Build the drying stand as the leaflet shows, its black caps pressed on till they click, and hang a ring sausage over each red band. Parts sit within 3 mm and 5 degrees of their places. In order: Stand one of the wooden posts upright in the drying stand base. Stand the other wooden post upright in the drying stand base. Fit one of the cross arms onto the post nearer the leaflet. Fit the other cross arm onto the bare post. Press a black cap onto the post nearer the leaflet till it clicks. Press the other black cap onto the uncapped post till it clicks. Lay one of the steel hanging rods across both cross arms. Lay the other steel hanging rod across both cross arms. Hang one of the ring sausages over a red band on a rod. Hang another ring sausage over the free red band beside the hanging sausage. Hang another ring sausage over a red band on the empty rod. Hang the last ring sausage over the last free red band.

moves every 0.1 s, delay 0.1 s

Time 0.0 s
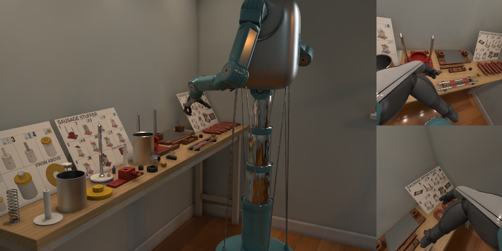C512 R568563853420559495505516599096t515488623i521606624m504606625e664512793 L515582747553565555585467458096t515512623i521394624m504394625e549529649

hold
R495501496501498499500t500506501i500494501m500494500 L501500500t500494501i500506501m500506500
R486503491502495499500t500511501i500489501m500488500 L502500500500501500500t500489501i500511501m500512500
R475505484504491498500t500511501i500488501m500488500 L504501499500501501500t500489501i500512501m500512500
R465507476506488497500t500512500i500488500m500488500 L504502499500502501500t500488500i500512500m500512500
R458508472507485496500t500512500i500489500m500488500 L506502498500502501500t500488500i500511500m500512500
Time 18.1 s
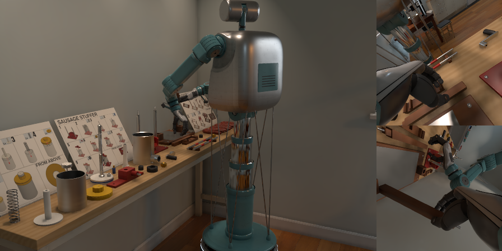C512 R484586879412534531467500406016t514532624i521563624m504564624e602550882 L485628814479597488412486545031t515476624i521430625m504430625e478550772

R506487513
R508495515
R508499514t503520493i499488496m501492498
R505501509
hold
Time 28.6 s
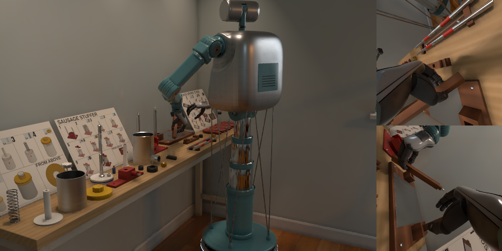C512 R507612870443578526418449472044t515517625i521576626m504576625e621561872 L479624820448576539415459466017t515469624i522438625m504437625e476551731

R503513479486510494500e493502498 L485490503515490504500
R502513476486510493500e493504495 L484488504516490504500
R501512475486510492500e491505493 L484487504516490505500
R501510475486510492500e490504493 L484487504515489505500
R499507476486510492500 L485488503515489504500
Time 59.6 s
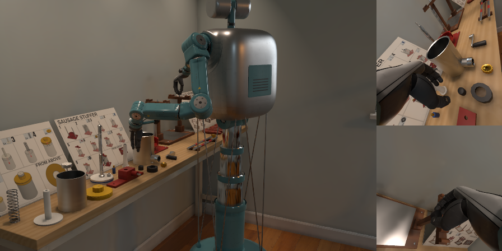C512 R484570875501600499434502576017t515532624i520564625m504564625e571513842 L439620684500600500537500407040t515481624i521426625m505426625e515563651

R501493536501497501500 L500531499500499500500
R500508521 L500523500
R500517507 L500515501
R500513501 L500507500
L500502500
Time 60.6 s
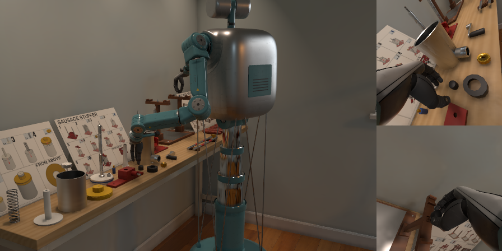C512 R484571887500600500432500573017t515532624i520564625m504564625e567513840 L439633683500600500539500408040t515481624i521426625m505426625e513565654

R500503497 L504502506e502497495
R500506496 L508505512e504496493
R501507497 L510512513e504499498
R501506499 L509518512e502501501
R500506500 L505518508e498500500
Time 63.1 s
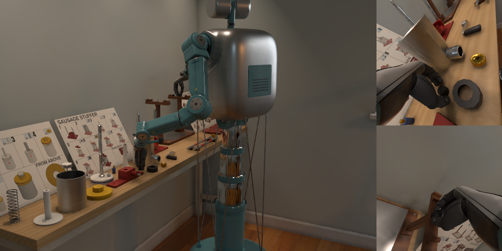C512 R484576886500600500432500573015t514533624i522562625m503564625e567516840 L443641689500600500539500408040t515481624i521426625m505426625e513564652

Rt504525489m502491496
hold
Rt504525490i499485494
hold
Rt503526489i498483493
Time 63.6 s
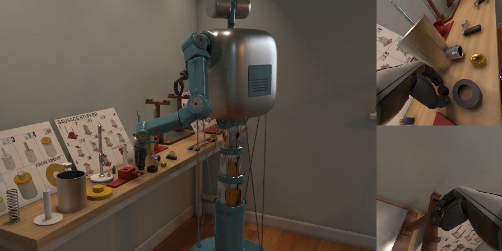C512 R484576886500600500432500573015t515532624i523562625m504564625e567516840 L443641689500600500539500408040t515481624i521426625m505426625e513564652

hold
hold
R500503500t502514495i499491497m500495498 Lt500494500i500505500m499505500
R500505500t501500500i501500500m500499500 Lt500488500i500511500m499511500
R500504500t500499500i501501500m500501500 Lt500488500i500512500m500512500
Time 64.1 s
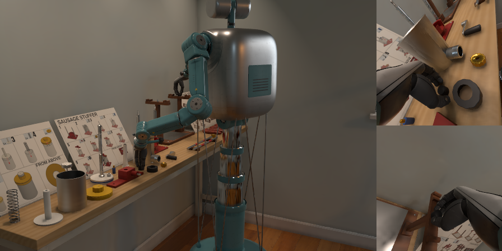C512 R484577886500600500432500573016t514532624i522562625m504564625e567516840 L443641689500600500539500408035t515478624i521428625m504428625e513564652

Rt500499500i500502500m500502500 Lt500499500i500501500m500501500
R501501500t500499500i500502500m500503500 Lt501492498i499505498m500502499
Rt500498500i500503500m500503500 Lt502483494i499510496m500504497
Rt500492500i500508500m501507500 Lt502476492i499516495m500509497
Ri499507500 Lt501482494i500513496m501507498
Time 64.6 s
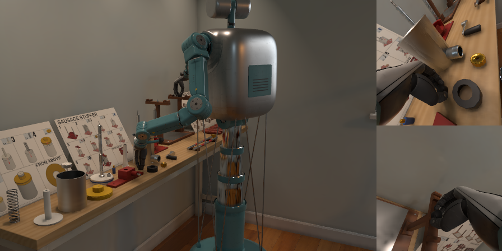C512 R484577886500600500432500573026t515527624i523567625m504569625e567517840 L443641689500600500539500408017t516468623i521436624m504436624e513564652

Rm500503500 Lt501487497i500510498m501505499
Lt501487496
hold
R500499500 L500498500i499509497m500505498
R500493500 L500488500
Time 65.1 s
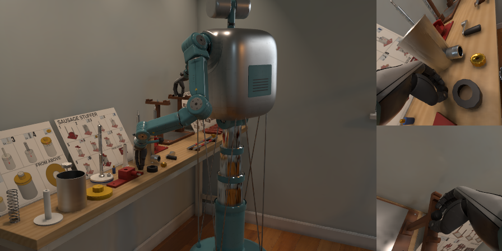C512 R484577886500600500432500574035t514522624i522572625m504572625e567517840 L443641689500600500539500408017t515469624i522437625m504435625e513564652

R500486500 L500477500
R500477500e503485505 L502463498500501501500
R500473497500499501500 L506452497502502502500
R503483486500495503500 L512448493504504503500t502485495
R507499475499492506500 L517449493506506504500t503483494i499511496m500506498
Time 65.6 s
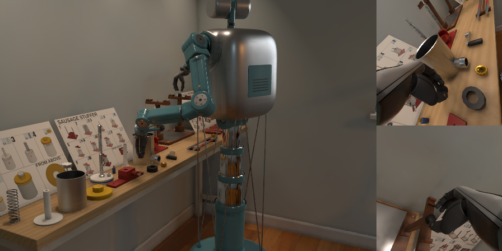C512 R484568885499600500431499573035t514522624i522572625m504572625e569512841 L445624688498600502537502407017t515469624i521437625m504436625e517560646

R509513468499490508500 L517451503507507504500t503480493i499513495m500507497e519484487
R508520467499490508500 L514453518506508503500t503480493i499514495
R507524467499490508500 L508460533503507501500
R507524468499490508500 L503467543502506499500
R509524468499490507500 L499473549501506498500t503483494i499511496m500506498
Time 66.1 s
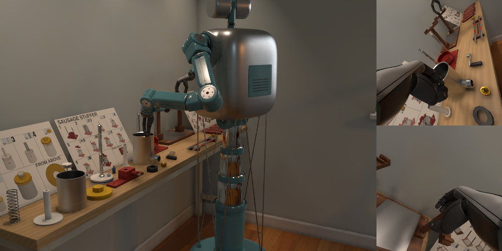C512 R488577866484599498419488558035t515522624i522572625m504572625e587519844 L451598699494599510524512404017t515468623i521437625m504436624e521553640

R511525469500491507500 L498476552500505498500t502487496i499509497m500504499
R512526471500492507500 L497478553499504498500e461519519
R512525474499493507500 L496481549499503498500
R508516483499495505500 L497488531m501505498
L499495511501501499500t502485496
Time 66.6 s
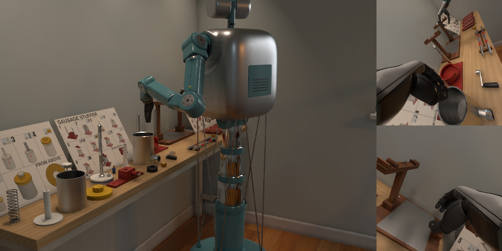C512 R494589853473596495414478547035t515522624i522572625m504572625e598528842 L450588723498600509518509402017t515468624i521437625m504436625e503561648

Lt502487496
L500500499
hold
hold
R500500501
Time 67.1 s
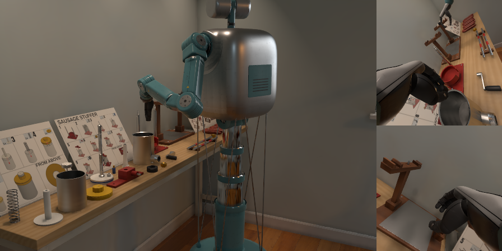C512 R494589852472596494414478546035t515522624i522572625m504572625e598528842 L450588723498599510517510402017t516469624i521437625m504436625e502561648

R500500501 L500501501
R500500501
hold
hold
hold
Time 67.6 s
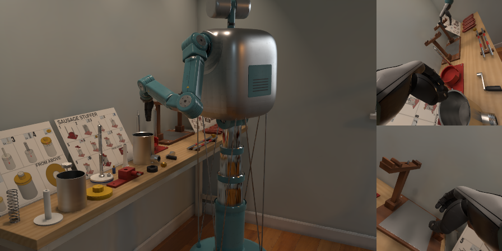C512 R494589853472596494414478546035t515522624i522572625m504572625e598528842 L450588724498599510517510402017t516469624i521437625m504436625e502561648

R507511489500498502500 L499492522499501500500
R514522479500495505500 L499485544499501499500
R518529476500494507500 L499482555499500498500t501485495e460515542
R519528476500495507500 L499483555499500498500t501486495e464513548
R520528476499496506500 L500483554499499499500t501485495
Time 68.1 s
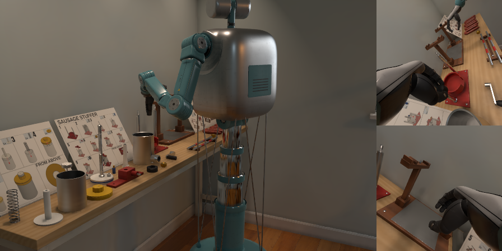C512 R500599843465593492413471540035t515522624i522572625m504572625e606537837 L450581744500600508517508402017t515468624i521437625m504436625e487567664

R520526476500496506500 L500484554499498499500t501483494i500512496m500506498
R521525476501497505500 L501485555499497499500t502481493i500513495
R522524475501498503500 L502485555499497500500t502480493i499514495m500507497
R521522472502500502500 L502486555499497500500t502479493i499514495m500509497
R520519469503501501500 L502486555499496500500e492493557
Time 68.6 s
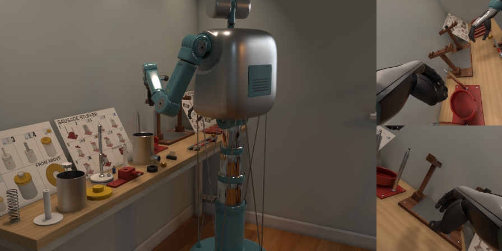C512 R511612830459591492414464536035t515522624i522572625m504572625e618549824 L450574773501600505522505402017t515468623i521438624m504436625e475567693

R521515468505503499500 L503487555499495500500e490488552
R520511467506504497500e520517467 L504487555499494501500e485482545
R520508465507506495500e518515466 L503488555499494501500e480476540
R518507464508507493500 L503489555499495500500e478470539
R518510465508508493500 L503490555499495500500e479466538
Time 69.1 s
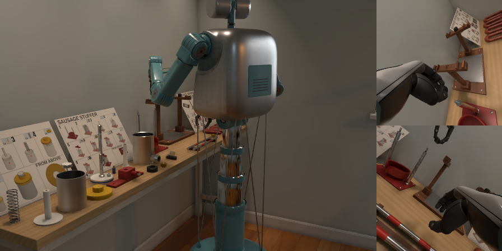C512 R521617814463593504415465538035t515522624i522572625m504572625e627557809 L452567800500600502530502405016t515468624i522438624m504436625e469560714

R516514469507507494500 L503491554499494500500e484463538
R510521481504504496500 L503498550500495500500e491466534
R503526493 L502507542500496500500e500476528
R500523499 L501517525e505492515
R500516500 L500520508501499500500
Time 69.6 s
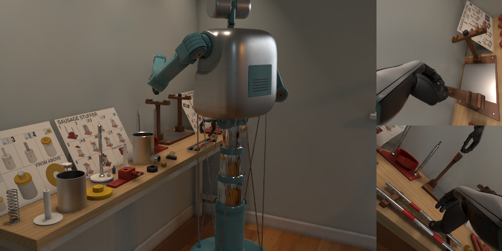C512 R527628804471595514415468543035t515522624i522572625m504572625e629564792 L453568826500600499539499408016t515468624i522438624m504436625e463541734

R500507500 L500514499
Lt502485496i499510498m501506498
R500500500 Lt502486496i499509498
L500501501i499509497
hold
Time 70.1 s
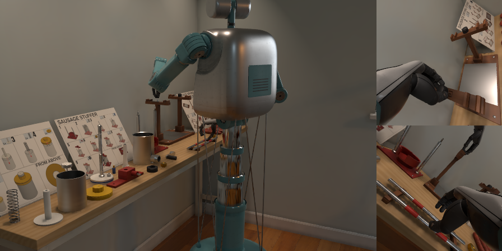C512 R527630804471595514415468542035t515522624i522572625m504572625e629565791 L453571826500600500539500408017t515469624i522438625m504436625e464543733

hold
hold
hold
hold
hold
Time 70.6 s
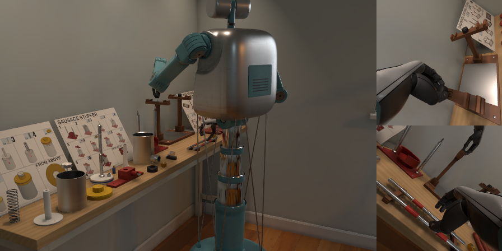C512 R527630804471595514415468542035t515522624i522572625m504572625e629565791 L453571826500600500539500408017t515469624i522438625m504436625e464543733

hold
hold
R501511500501501500500t501504500i499496500m500496500 L502501498
R501522501 L503503497
R501525500500501500500m500496500 L502505497
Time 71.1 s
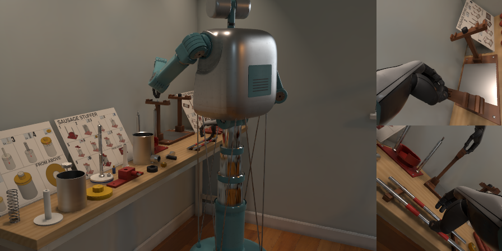C512 R527633804471595515416468543032t515523624i521570625m504570625e628565789 L453572825500600500539500408017t515469624i522438625m504436625e464543733

R501522500t500501500i500500501m501500500 L501506499500500499500
R500513500t501508498i500495499m500498499 L500507500t503485495
R500505500t500499500i501500500m500501500 L500506500
Rt500507499i500495499m500497500 L500504500
Rt499497502i500501501m500500501 L500501500
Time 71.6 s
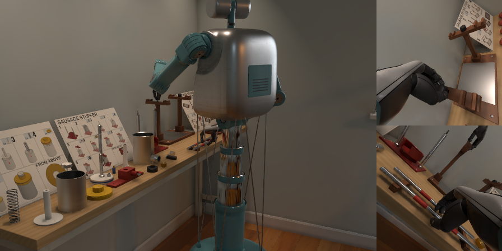C512 R527641805471595515416468543024t516528623i521566625m504568624e625568783 L454575825501600500539500408017t516469624i522437625m504436625e464545732

Rt500503500i500497500m500499500
Rt501512497i500491498m500496499
Rt500498500i500501500m500500501
Rm500501501
Rt499491502 L500502500t502482494i499512496m500507497
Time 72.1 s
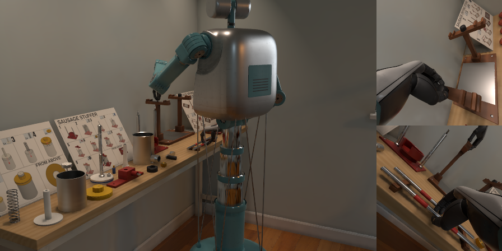C512 R527641805471595515416468543020t515530623i521564625m504566625e625568783 L454575825501600500539500408017t516469624i522437625m504436625e464545732

Rt500496501 L500506500t502481494
L500510500
L500511500
L500512499i499513496
L500515499t502478492i499514495m501508497
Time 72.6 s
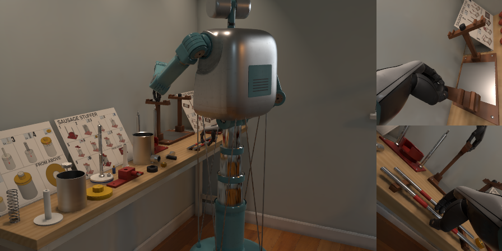C512 R527641804471595515416468543025t515526624i521566625m504567626e625568783 L454577825500600501539501408016t516468624i522438625m504437624e465546732

L500516499t502475490i499516494
Lt501473489i498515494m501510497
L499508497m500509497
L499503497
L499497498i499516494
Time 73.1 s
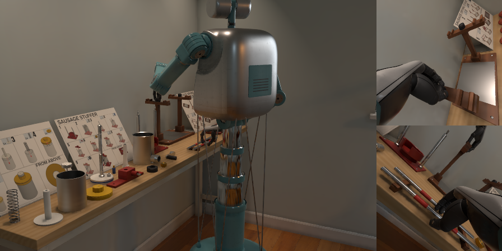C512 R527641804471595515416468543025t515526624i521566625m504567626e625568783 L454578825500600501539500408014t517467624i520440624m503437624e465546731

L499492499
L499491500t501476490i500514494m501508497
L500495500t500483494i500510496m501506498
Lt500484494
hold
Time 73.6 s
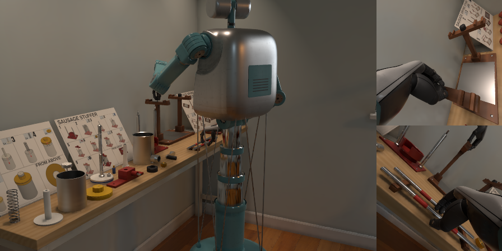C512 R527641805471595515416468543025t515526624i521566625m504567626e625568783 L454576825501600500539500408014t517467624i521439624m503436625e465545732

hold
hold
hold
Lt501483494m501508497
hold
